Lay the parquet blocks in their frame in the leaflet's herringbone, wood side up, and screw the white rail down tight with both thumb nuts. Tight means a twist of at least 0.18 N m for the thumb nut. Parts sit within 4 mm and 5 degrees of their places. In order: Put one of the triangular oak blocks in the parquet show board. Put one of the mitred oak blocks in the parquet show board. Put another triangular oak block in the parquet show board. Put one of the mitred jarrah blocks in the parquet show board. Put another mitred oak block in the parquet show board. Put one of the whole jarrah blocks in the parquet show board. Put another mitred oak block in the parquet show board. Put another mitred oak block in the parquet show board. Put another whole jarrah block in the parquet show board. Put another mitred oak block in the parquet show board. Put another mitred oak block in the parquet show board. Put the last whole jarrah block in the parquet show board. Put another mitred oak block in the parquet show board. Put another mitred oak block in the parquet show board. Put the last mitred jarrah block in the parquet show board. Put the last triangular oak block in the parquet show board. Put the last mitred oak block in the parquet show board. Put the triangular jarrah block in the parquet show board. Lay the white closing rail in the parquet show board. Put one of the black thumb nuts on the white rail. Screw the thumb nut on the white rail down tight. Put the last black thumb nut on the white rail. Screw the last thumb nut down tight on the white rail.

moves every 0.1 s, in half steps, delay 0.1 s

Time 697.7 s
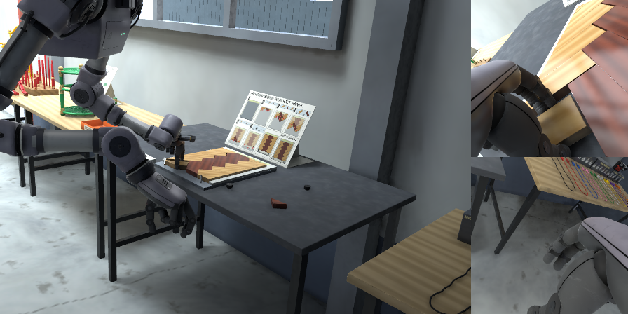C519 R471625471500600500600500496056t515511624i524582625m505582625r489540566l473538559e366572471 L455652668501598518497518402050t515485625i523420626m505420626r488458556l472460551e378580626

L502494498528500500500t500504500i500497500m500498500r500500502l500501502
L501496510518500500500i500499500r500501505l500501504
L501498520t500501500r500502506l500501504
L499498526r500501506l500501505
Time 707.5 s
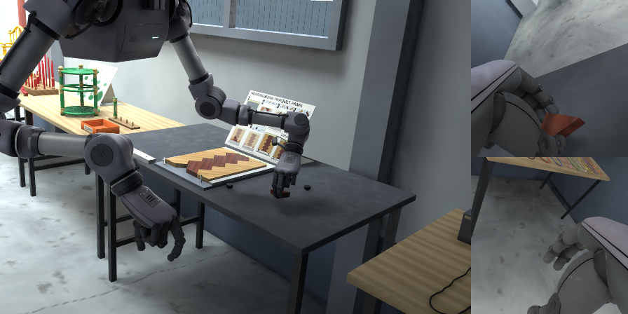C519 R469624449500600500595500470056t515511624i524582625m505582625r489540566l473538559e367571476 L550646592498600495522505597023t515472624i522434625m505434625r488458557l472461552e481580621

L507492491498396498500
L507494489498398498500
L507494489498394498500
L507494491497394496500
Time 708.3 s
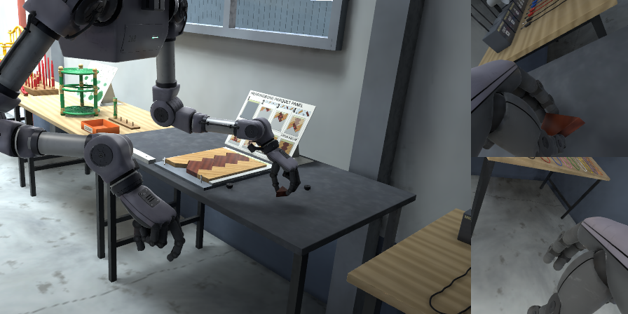C519 R468624449500600500595500470056t515511624i524582625m505582625r489540566l473538559e367572476 L553643588505600498404506527023t515472624i522434625m505435625r488457556l472460551e448589609

L507496491502418498500
L505496493504440497500
L505498495504460497500
L502500498502480498500
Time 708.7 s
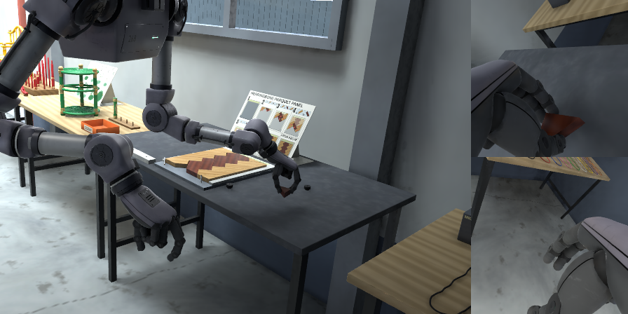C519 R469624448500600500595500470056t515511624i524582625m505582625r489540566l473538559e367572476 L554642587507600501402507481023t515472624i522434625m505435625r488457556l472460551e447589595

Lt502486496i499508498m500506498l500499500
Lt501489497i500507498m500505498
hold
hold
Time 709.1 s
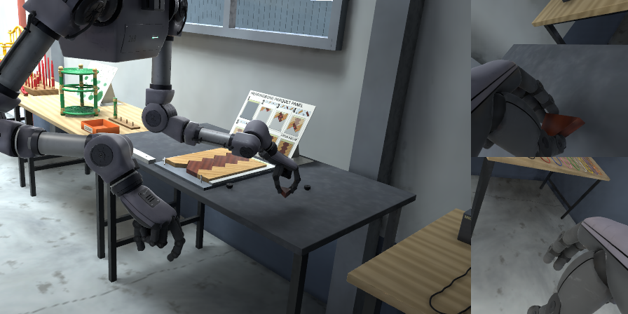C519 R469624449500600500595500470056t515511624i524582625m505582625r489540566l473538559e367571476 L554642587507600502403508479024t515473624i522434625m505435625r488457556l472459551e446589594

hold
hold
L498502500
hold
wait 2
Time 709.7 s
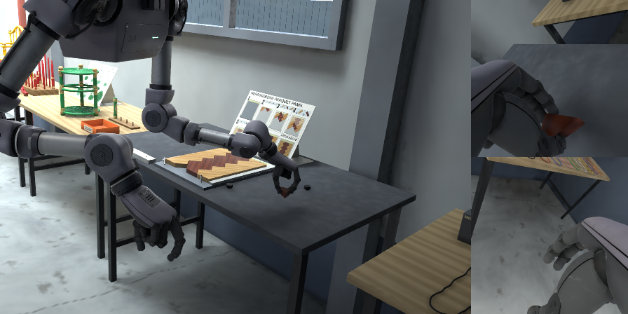C519 R469624449500600500595500470056t515511624i524582625m505582625r489540566l473538559e367571476 L554642587507600502403508479024t515473624i522435625m505435625r488457556l472459551e446589594

B497500504
B488501514
L498500502500500502500 B476502528
B464503542
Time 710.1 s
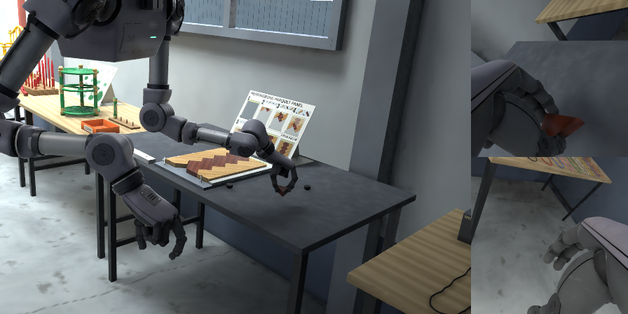C519 R469624452500600500597500474056t515511624i524582625m505582625r489540566l473538559e365572476 L548642594507600502403507475024t515473624i522435625m505435625r488457556l472459551e440589597

B454504553
B447504563
B442503569
B438503573
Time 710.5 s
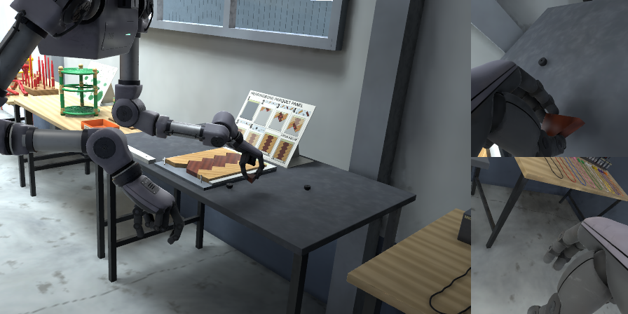C519 R464625470500600500600500492056t515511624i524582625m505582625r489540566l473538559e359572474 L517642624506600503410507458024t515473624i522435625m505435625r488457556l472459551e410589607

B438503573
B442503569
B447503563
B454503554
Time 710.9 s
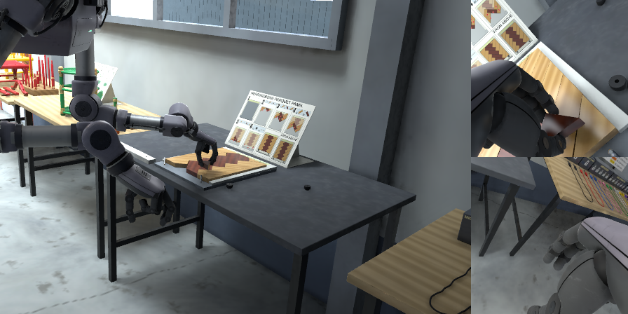C519 R456625487500600500599500513056t515511624i524582625m505582625r489540566l473538559e352572470 L475642649505600504420507440024t515473624i522435625m505435625r488457556l472459551e375589611

B465502542
B478502527
B490501513
hold
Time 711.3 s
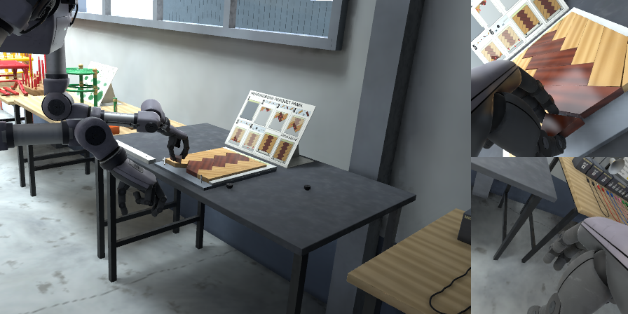C519 R450625495500600500598500522056t515511624i524582625m505582625r489540566l473538559e349572468 L455642657505600505426507433024t515473624i522435625m505435625r488457556l472459551e359589610

hold
hold
hold
hold
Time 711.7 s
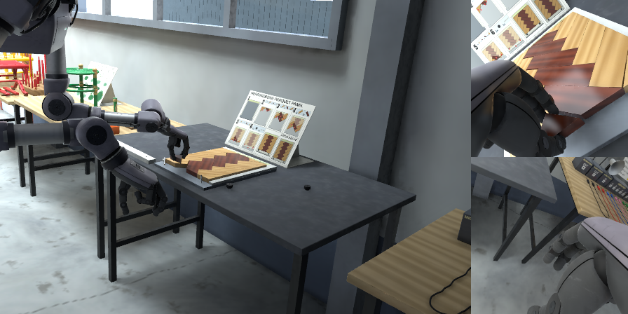C519 R451624494500600500598500521056t515511624i524582625m505582625r489540566l473538559e349571468 L456642657505600505426507433024t515473624i522435625m505435625r488457556l472459551e360589610

hold
L497512504500504500500
L495522509500508500500
L493526509500508500500
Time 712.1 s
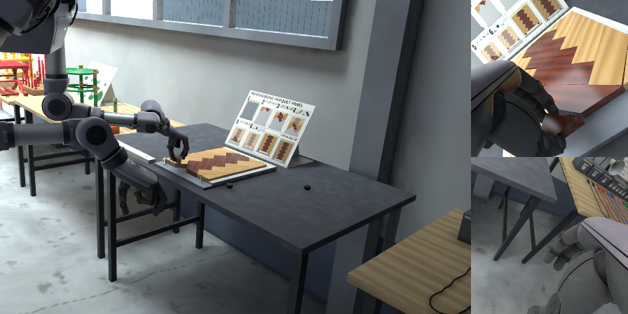C519 R451624494500600500598500521056t515511624i524582625m505582625r489540566l473538559e349571468 L455644658505600505424507435024t515473624i522435625m505435625r488457556l472459551e359589611

L497524504
L500528502t502487497i500506499m500504499
L500534500
L500528500
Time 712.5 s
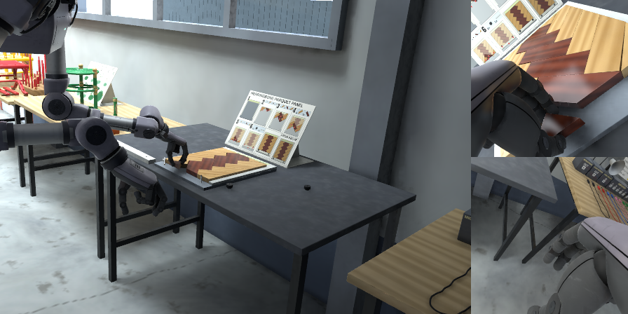C519 R451624494500600500598500522056t515511624i524582625m505582625r489540566l473538559e349571468 L455650659505600505423507437024t515473624i522434626m505434625r488457556l472459551e359589613

L500518500t501491498i500505499m500504499
Lt500497499i500502499m500501499
L500502500t500501500i500500499m500500499
Li500499500m500499500
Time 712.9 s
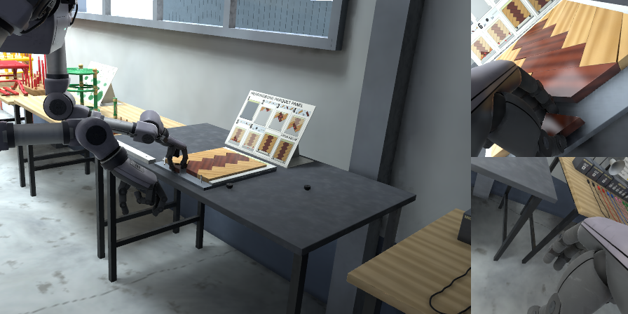C519 R451624494500600500598500521056t515511624i524582625m505582625r489540566l473538559e349571468 L455653659505600505423507437026t515474624i522433625m505434625r488457556l472459551e359589613

Lt500501500
Li500499500m500499500
Lt500503500i500497500m500497500
Lt500504500i500496500m500495500
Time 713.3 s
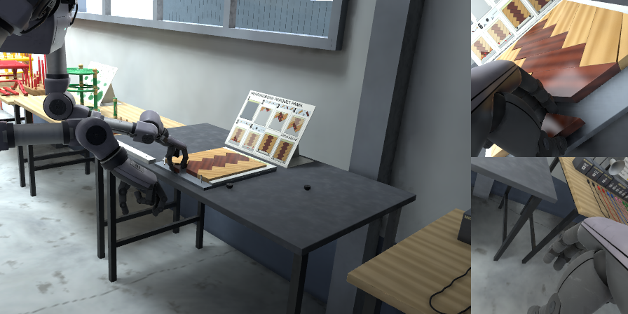C519 R451624494500600500598500521056t515511624i524582625m505582625r489540566l473538559e349571468 L455653659505600505423507437029t515475624i522431625m505432625r488457556l472459551e359589613

Lt500503500m500497500
Lt500501500r500502504l500502504
L500500500502500498500r500501505l500501504
L498496498514500484500r500502506l500501504
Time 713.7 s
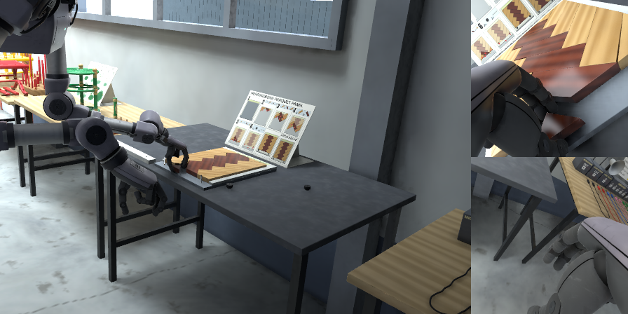C519 R451624494500600500598500521056t515511624i524582625m505582625r489540566l473538559e349571468 L455653659506600505423508437035t515478624i523428626m505429625r488459560l473461554e359589613

L496492497524500471500t500502500i500499500m500498500r500501505l500501504
L493494493526500468500i500498500r500501504
L499494496524500469500l500501503
L511498505516502480500m500499500
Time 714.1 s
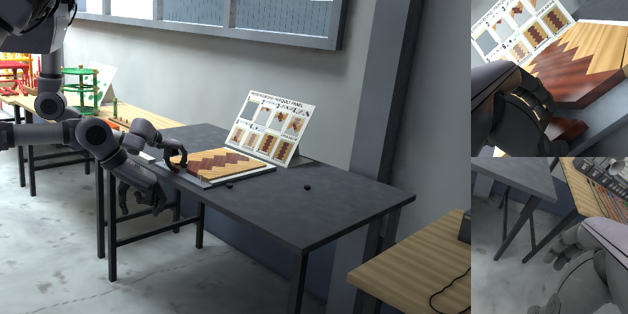C519 R451624494500600500598500522056t515511624i524582625m505582625r489540566l473538559e349571468 L455651659526594523428535440038t515480624i523426626m505427625r489460565l473462558e351589613

L518502514505502491500r500500501
L523500521
L521500521
L516500516
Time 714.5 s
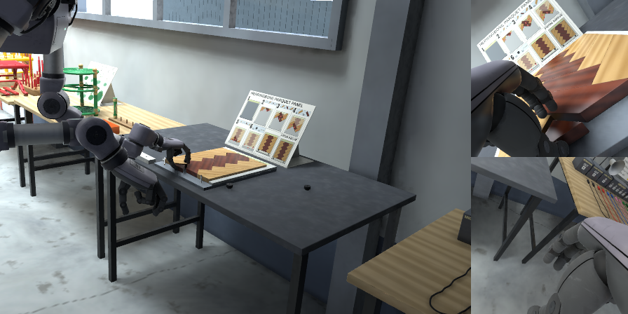C519 R451624494500600500598500521056t515511624i524582625m505582625r489540566l473538559e349571468 L460651662530592525429539441039t515480624i523426626m505426625r489460566l473462559e354589617

L511500511
L507500505
hold
hold
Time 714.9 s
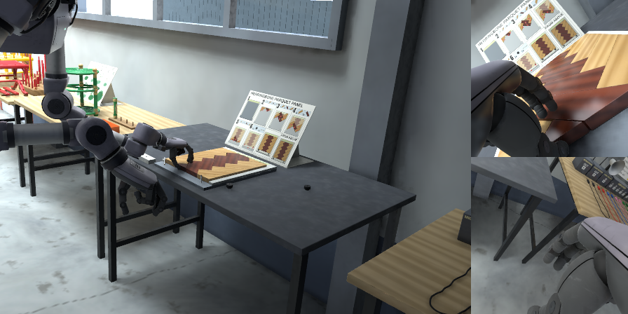C519 R451624494500600500598500521056t515511624i524582625m505582625r489540566l473538559e349571468 L461651664530592525429539441039t515480624i523426626m505426625r489460566l473462559e356589618

hold
hold
hold
L502498500
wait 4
L497492496
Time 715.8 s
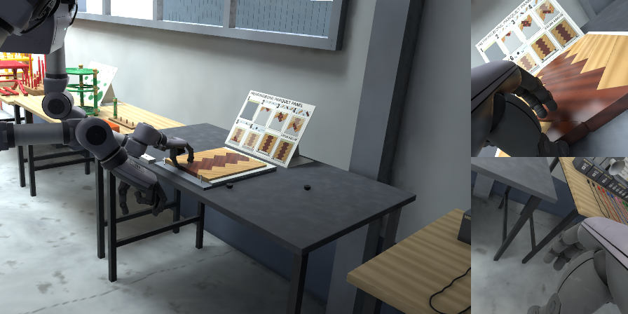C519 R451624494500600500598500521056t515511624i524582625m505582625r489540566l473538559e349571468 L462651664530592525429539441039t515480624i523426626m505426625r489460566l473462559e356589618

L496480497
L496464499495500507500
L496450501488500516500t500501500m500499500
L483456512488500516500t500503500i500498500m500497500
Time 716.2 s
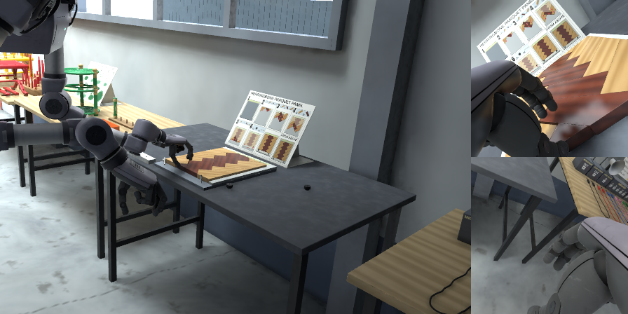C519 R451625494500600500598500521056t515511624i524582625m505582625r489540566l473538559e349571468 L461645663527594522428535440039t515480624i523426626m505426625r489460566l473462559e355589614

L458472532491500511500
L427480558493498511500
L411480574493498511500
L404480581493498509500
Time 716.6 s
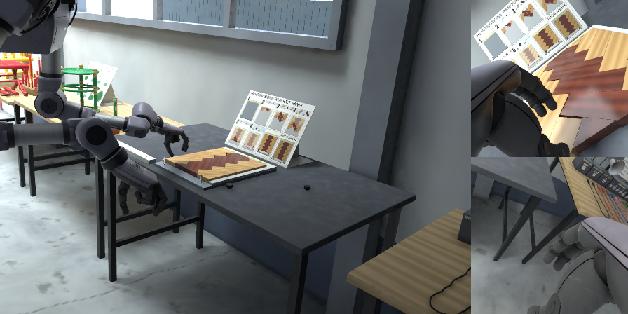C519 R451624494500600500598500522056t515511624i524582625m505582625r489540566l473538559e349571468 L449639672519597515426524438044t515483624i523424626m505423625r489460566l473462559e344587624

L400486584491496509500
L398492584491496511500
L400498584491498511500
L400504586491498511500
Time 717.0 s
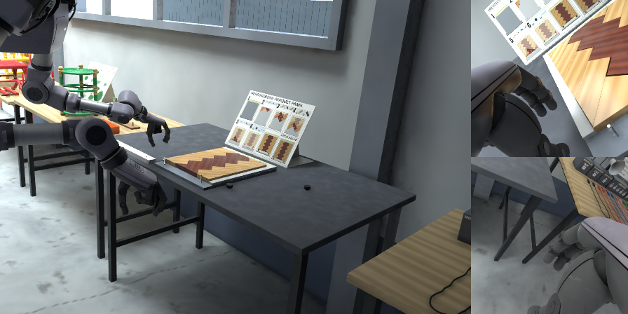C519 R451624494500600500598500522056t515511624i524582625m505582625r489540566l473538559e349571468 L427636689511599509425515435044t515483624i523424626m505423625r489460566l473462559e324574649

L400508584491498511500
L407512577493498509500
L416516569493498509500
L436516553495498507500
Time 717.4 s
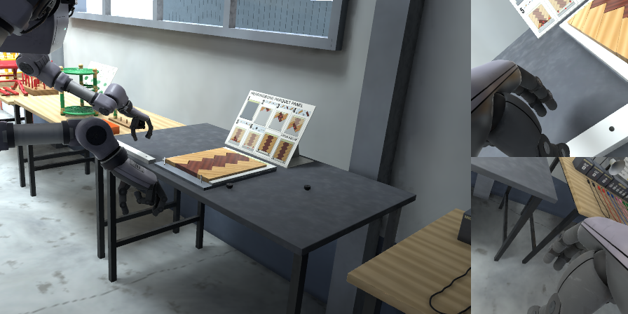C519 R451625495500600500598500522056t515511624i524582625m505582625r489540566l473538559e349571468 L407638707504600503425505434044t515483624i523424626m505423625r489460566l473462559e315554670

L458512536497498504500
L476506517
L491502507
hold
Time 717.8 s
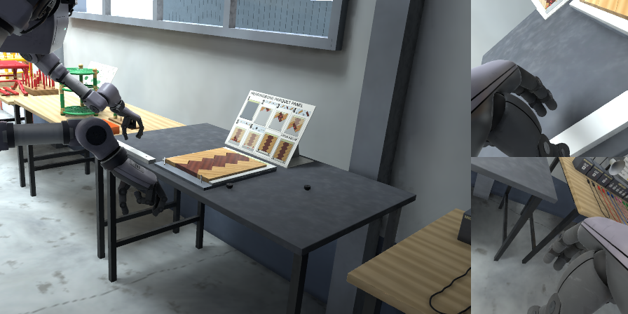C519 R451624494500600500598500522056t515511624i524582625m505582625r489540566l473538559e349571468 L398640713501600501426502433044t515483624i523424626m505423625r489460566l473462559e315549674

hold
L500524500
L500546500
L501552496
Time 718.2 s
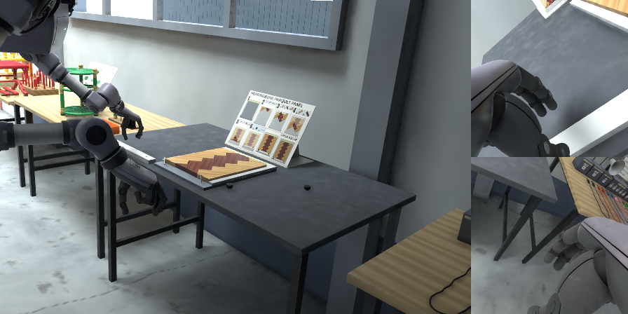C519 R451625495500600500598500521056t515511624i524582625m505582625r489540566l473538559e349572468 L398644714501600501426502433044t515483624i523424626m505423625r489460566l473462559e316555669

L502542498
L500534500
L500526500t500498500i500503500m500502500
L500520500i500502500m500501500
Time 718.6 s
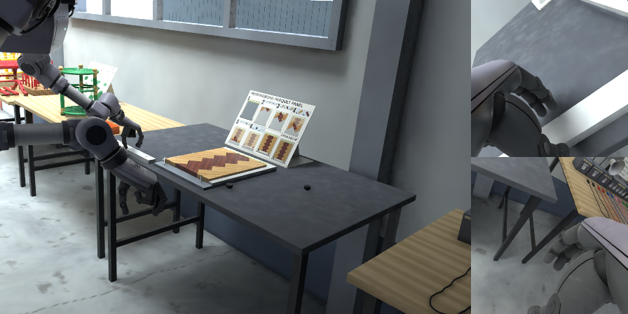C519 R451624494500600500598500521056t515511624i524582625m505582625r489540566l473538559e349572468 L399653713501600501426502433044t515483624i523424626m505423625r489460566l473462559e319563663

L500512500t500493499i500504499m500503499r500500499l500500499
Lt500498500i500503500m500502500r500499500l500500501
L500502500t500497500i500505500m500504500r500500501
Lt500497501i500504500m500504501r500500501l500500501
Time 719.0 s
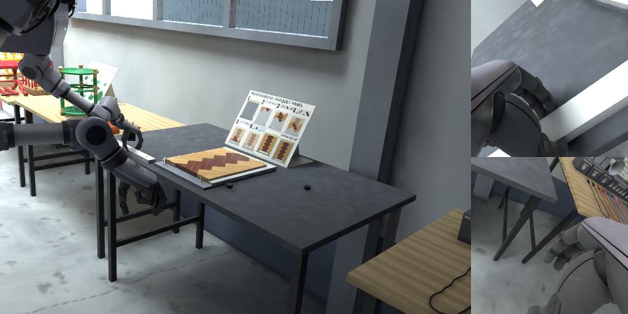C519 R451624494500600500598500521056t515511624i524582625m505582625r489540566l473538559e349571468 L399655713501600501426502433036t515479624i523428625m505426625r489460566l473462560e320564662

Li500500499m500504501
Lt500501500i500501500m500502500
Lt501493498i500505499m500503498r500500499l500500499
Lt501486496i499509498m500506497r500500497l500500497
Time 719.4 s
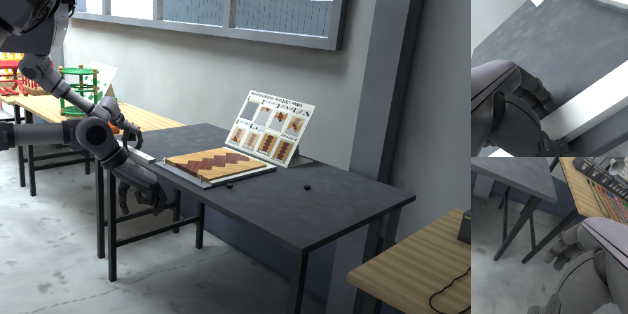C519 R451624494500600500598500521056t515511624i524582625m505582625r489540566l473538559e349571468 L399655713501600501426502433033t515478624i523430625m505430625r489460566l473462560e320564662

L500498500t502481495i499510498m500507497
L500490500r500500497l500500497
L500478500i499510498m500508498r500500497
L500460502r500500497l500500498
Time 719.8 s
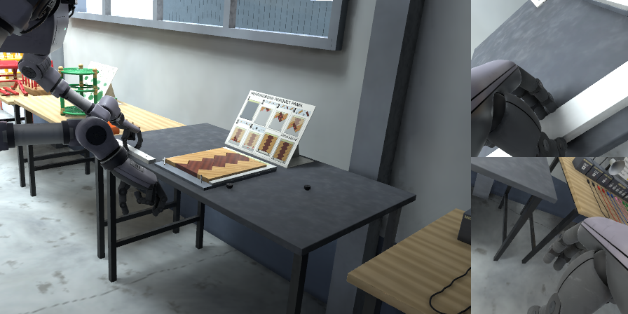C519 R451624494500600500598500522056t515511624i524582625m505582625r489540566l473538559e349571468 L399653713501600501426502433031t515476624i522430625m505430625r489460562l473462556e319562663

L504448499r500500497l500500498
L518456485
L538470467r500499497l500499498
L560478448
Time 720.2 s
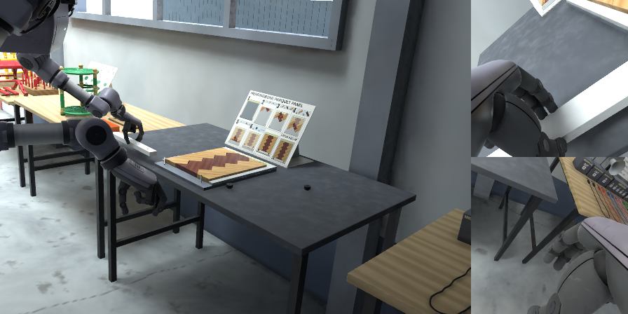C519 R451625495500600500598500522056t515511624i524582625m505582625r489540566l473538559e349571468 L403644710501600501426502433031t515476624i522431625m505430625r489460559l473462554e316557667

L571480440
L576482436r500499498l500499498
L578486433
L573492438
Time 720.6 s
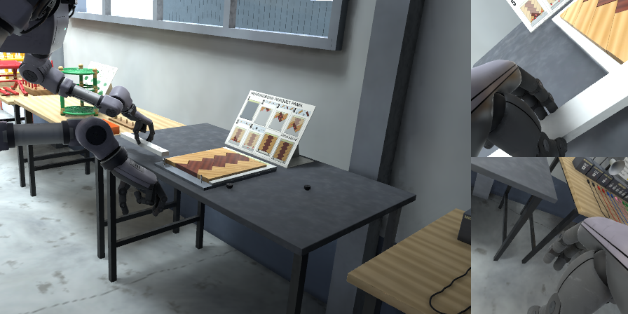C519 R451624494500600500598500521056t515511624i524582625m505582625r489540566l473538559e349572468 L418640696501600501426502433031t515476624i522431625m505430625r488458556l472461552e324570656

L562498448
L543500462
L529502474
L515502488
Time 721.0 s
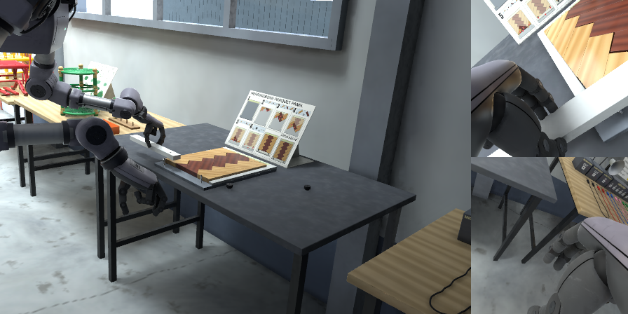C519 R451624494500600500598500521056t515511624i524582625m505582625r489540566l473538559e349572468 L428640687501600501426502433031t515476624i522431625m505430625r488458556l472461551e333580645

hold
hold
hold
hold
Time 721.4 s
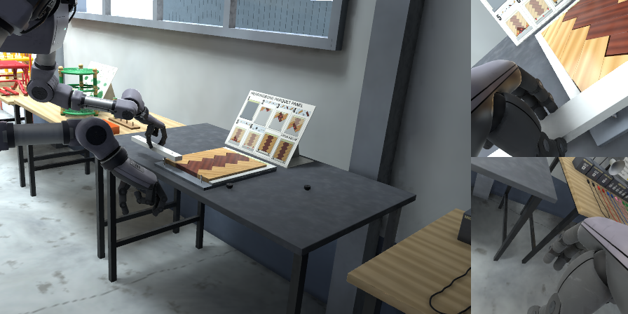C519 R451624494500600500598500521056t515511624i524582625m505582625r489540566l473538559e349571468 L429641687501600501426502433031t515476624i522431625m505430625r488458556l472461551e333580644

B501499500
B504493500
B510482500
B518469500
B524458500
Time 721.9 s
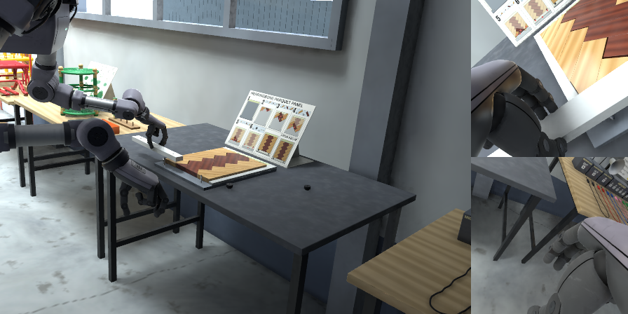C519 R454625491500600500598500521056t515511624i524582625m505582625r489540566l473538559e354572462 L432641683501600501426502433031t515476624i522431625m505430625r488458556l472461551e339580638

B528450500
B529448500
B528450500
B526454500
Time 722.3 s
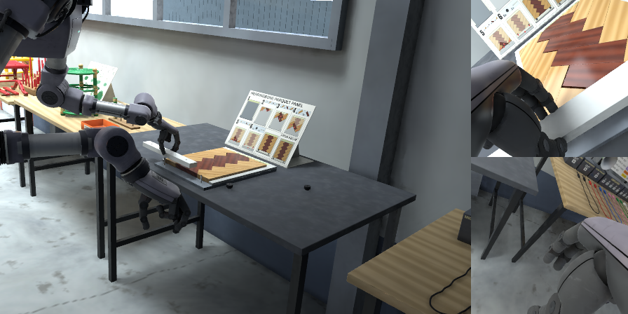C519 R471624472500600500598500521056t515511624i524582625m505582625r489540566l473538559e371571443 L449641664501600501426502433031t515476624i522431625m505430625r488458556l472461551e355580619

B522462500
B516473500
L495498507 B509484500
hold
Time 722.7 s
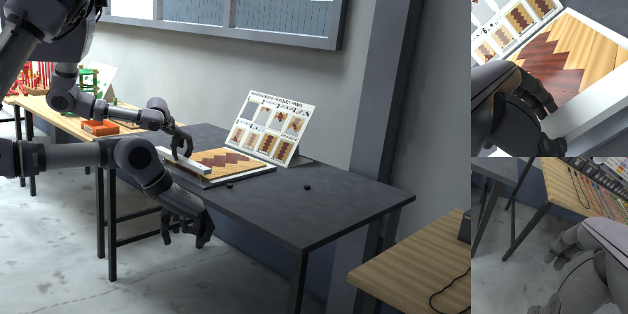C519 R483624459500600500598500522056t515511624i524582625m505582625r489540566l473538559e381571432 L461641651501600501426502433031t515476624i522431625m505430625r488458556l472461551e365580608

hold
hold
hold
hold
